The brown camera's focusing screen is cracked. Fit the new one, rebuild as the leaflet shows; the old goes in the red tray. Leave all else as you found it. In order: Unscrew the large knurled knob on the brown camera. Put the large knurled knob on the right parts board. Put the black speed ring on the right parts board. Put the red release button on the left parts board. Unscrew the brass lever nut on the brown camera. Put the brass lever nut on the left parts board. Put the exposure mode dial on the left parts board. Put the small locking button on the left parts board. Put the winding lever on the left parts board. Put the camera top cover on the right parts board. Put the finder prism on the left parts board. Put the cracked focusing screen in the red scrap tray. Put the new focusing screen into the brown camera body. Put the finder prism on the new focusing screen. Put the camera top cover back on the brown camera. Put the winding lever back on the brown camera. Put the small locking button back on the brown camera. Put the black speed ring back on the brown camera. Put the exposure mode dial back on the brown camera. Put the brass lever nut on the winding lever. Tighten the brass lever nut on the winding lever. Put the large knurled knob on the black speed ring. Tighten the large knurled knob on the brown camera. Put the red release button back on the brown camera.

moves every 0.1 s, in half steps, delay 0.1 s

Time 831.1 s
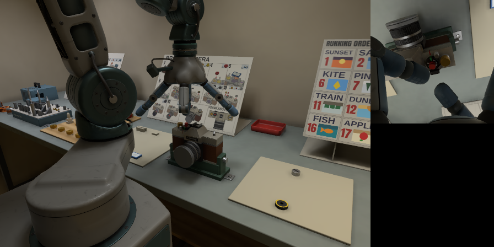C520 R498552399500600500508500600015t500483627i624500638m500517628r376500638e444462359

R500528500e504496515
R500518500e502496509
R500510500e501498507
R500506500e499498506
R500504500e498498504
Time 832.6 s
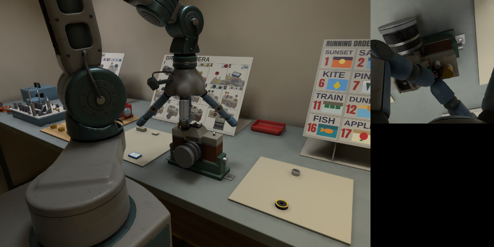C520 R498559399500600500508500600001t500490629i624500638m500510629r376500638e445461364

Rt500505493i495500505m500491490r507500506
Rt500507492i493500506m500490489
Rt500507493i493500506m500490490r507500505
Ri493500505r507500505
Ri493500505r507500505
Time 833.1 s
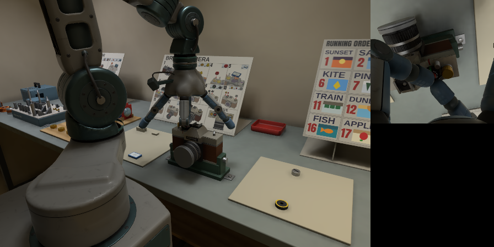C520 R498559399500600500508500600001t500490628i617500644m500510628r384500644e445461364

Ri493500505r507500505
R500498500i493500505r507500505
Ri493500505r507500504
Ri493500504r507500504
Ri496500502r508500504
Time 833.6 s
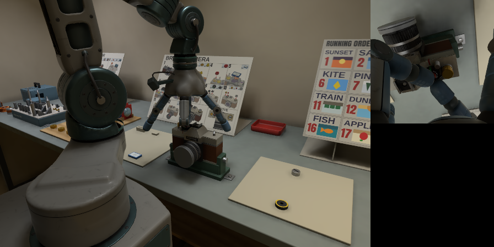C520 R498559399500600500508500600001t500490628i608500651m500510628r393500651e445461364

hold
R500496500i497500501r506500503
Ri496500502
hold
Ri495500502
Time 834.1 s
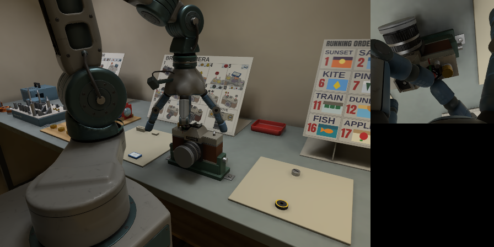C520 R498559399500600500508500600001t500490628i602500654m500510628r402500655e444461363

R503498500
hold
R500498500
R500496500
R500496500
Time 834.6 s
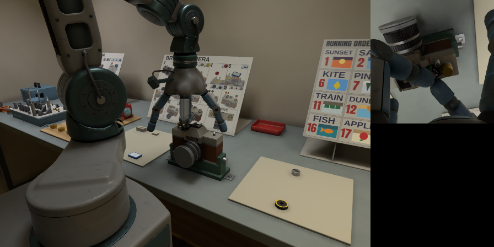C520 R498558399500600500508500600001t500490628i597500656m500510628r402500656e444461363

R500494500
R500494500
R500492500
R500490500
R500490500
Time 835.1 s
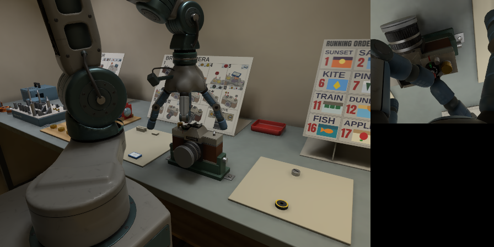C520 R498557399500600500508500600001t500490628i597500656m500510628r402500656e444461363

hold
hold
hold
R498486501t500505496m500491492
R495470507t500504497m500493494
R481464528500496500500m500494495
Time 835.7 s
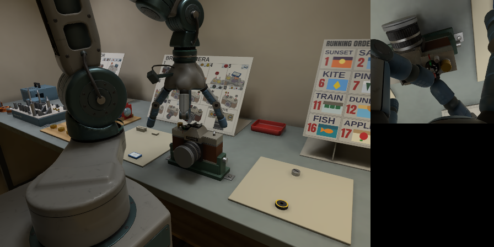C520 R498555399500600500508500600001t500490628i597500656m500510628r402500656e443461362

R466470550500490500500t500503498m500495495
R450488575500482500500t500502498i502500499m500496496r499500500
R438506592500476500500i505500498r496500498
R431522603500474500500t500502499i507500497m500497497r493500497
R426530607501472502500i509500496r492500496
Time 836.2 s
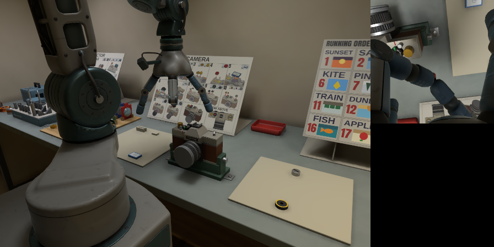C520 R488550414500600499497501600001t500490628i598500655m500510628r401500655e443461363

R426534607503470500500i508500495r492500495
R427534608503470500500i507500495r493500495
R427536608503472500500i506500496r494500496
R428542605503472500500i505500497r495500497
R434548598503474500500i504500498m500498498r496500498
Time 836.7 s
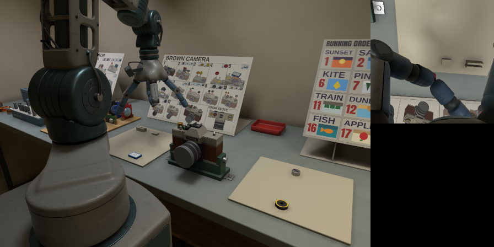C520 R469558443501600499472501596001t500490629i610500649m500510628r391500649e447463381

R443554586503480500500i503500498r497500498
R457560565502488503500
R470560546r498500499e491534553
R486548524503498500500t500501498i501500499e492524532
R495534509i501500499r499500499
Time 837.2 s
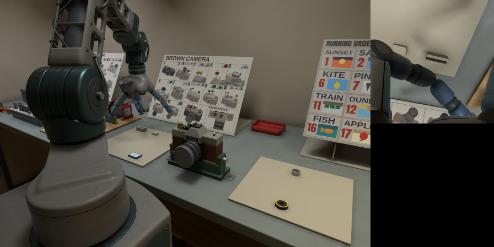C520 R456571461500600499458501591001t500490629i614500646m500510628r386500646e446471401

Rr498500498
R503506500r496500497
hold
hold
hold
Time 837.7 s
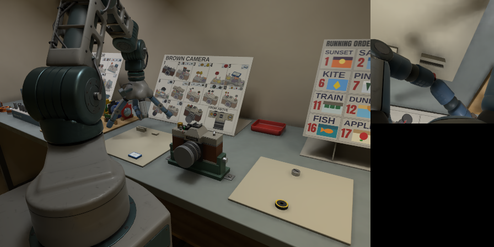C520 R454577464500600500457500590001t500490628i615500645m500510628r383500644e446473403

R502514499
R502528499
R502534499
R500528500
R500518500
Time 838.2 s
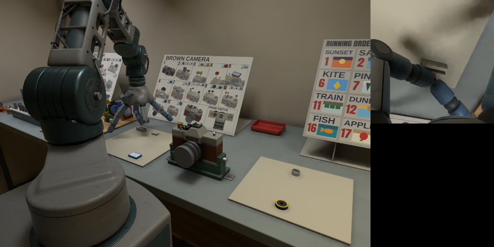C520 R455582463500600500457500590001t500490628i615500645m500510628r381500643e446475405

R500510500t500501500m500498499
Rm500499500
Rt500499500m500501500
R500500500t500496500m500504500
Rt500494500m500506500
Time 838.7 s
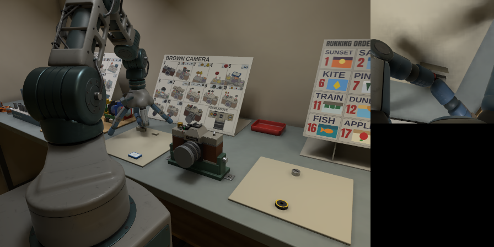C520 R455584464500600500457500590002t500489628i615500645m500511628r381500643e446476406

Rt500491500i504500497m500509500r498500498
Ri506500495r496500497
Ri507500494r496500496
Ri506500495
Rr498500498
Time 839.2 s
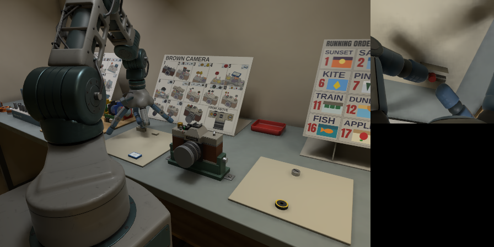C520 R455584464500600500457500590020t500480628i620500641m500519628r378500640e446476406

hold
Rm500500499r499500499
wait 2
R500486500
R500466500
R500438500
R500416500
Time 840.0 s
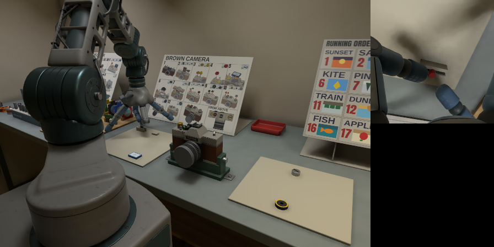C520 R455581464500600500457500590021t500480628i624500638m500520627r376500638e446474405

R502412499
R500424500
R500448500
R500468500
R500484500
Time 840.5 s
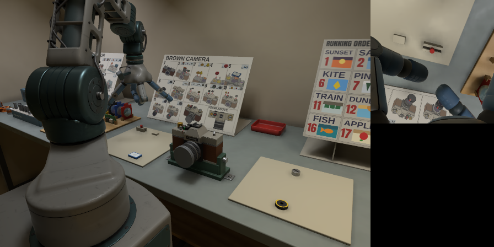C520 R455562464500600500457500590021t500480628i624500638m500520627r376500638e446469397

hold
R500500500
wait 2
Rt500498503m500502504
Rt500484519m500516520
Rt500461530m500544532
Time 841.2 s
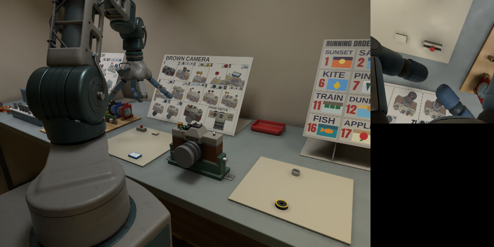C520 R455560464500600500457500590021t500479629i624500638m500520628r376500638e446469397

Rt500438525m500561527
Rt500446511m500555513
Rt500467500m500535501
Rt500486498m500519497
Rt500494499
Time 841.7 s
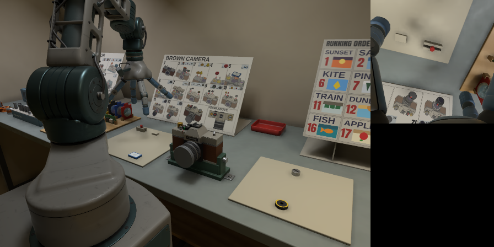C520 R455560464500600500457500590146t500415659i624500638m500580660r376500638e446469397

Rt500497499
R505498493500502500500t500511499m500490499
R510496484500504500500
R521492468500522500500t500511499m500490499
R531488452500552500500t500511500m500490500
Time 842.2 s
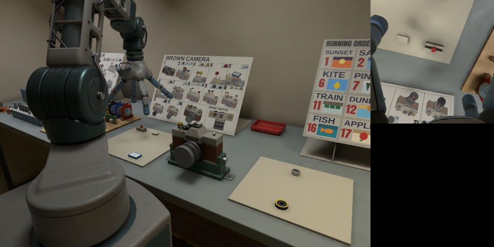C520 R455559463500600500458500591155t500413658i624500638m500588658r376500638e446468395

R535486444500578500500t500512500m500489500e493484455
R535486447500594500500t500513500m500488500e491488459
R530488451498602501500t500512500m500489500e492490463
R531488452498604501500t500512500m500489500
R530488454498602501500t500512500m500489500
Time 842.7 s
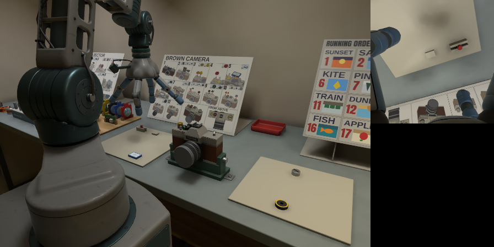C520 R464556449500600501527499596117t500433657i624500638m500570658r376500638e444464385

R530488454500602500500t500512500m500489500
R530488454500602500500t500512500m500489500
R530488454498602501500t500512500m500488500
R530488454498602501500t500512500m500488500
R531488455500602500500t500512500m500488500
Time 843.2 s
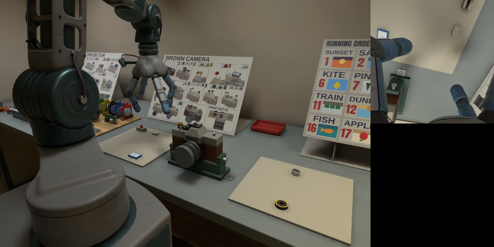C520 R471553438500600501590500544086t500450657i624500638m500556658r376500638e443462376

R530488454499602498500t500512500m500487500
R530488454498602501500t500512500m500487500
R530488454498602501500t500512500m500487500
R531488452500602500500t500512500m500487500
R530490454500602500500t500512500m500487500
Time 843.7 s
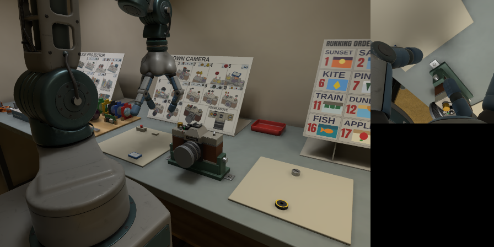C520 R478550426500600501588501453049t500469658i624500638m500537658r376500638e440461369

R531488455498602501500t500511500m500487500
R530488454498602501500t500506500m500487500
R531488452497600500500t500504498m500493497
R532488450499590498500t500516491i496500504m500477487r502500502
R535490447500572500500t500506497i499500501m500490495r501500500
